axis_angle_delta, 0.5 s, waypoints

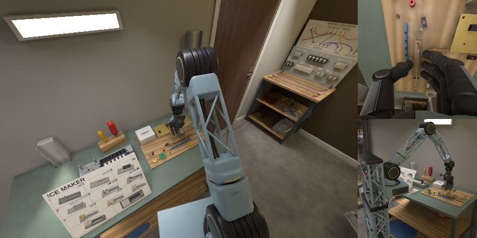R 710 20 104, -6 -2 -100, 95 31 -6, 19, tips 0 -23 176, 30 20 178, 0 20 178, -30 20 178. Base. Camera 21 184 928, 70 -17 -69, -24 -97 0

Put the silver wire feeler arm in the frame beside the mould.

position: -0.1 0.0 -1.0; rotation: 0.26 -0.96 0.11 0.1; gripper: 2.0; thumb: 0.0 0.0 0.0; index: 0.0 0.0 0.0; middle: 0.0 0.0 0.0; ring: 0.0 0.0 0.0
base: 0.0 0.0 0.0
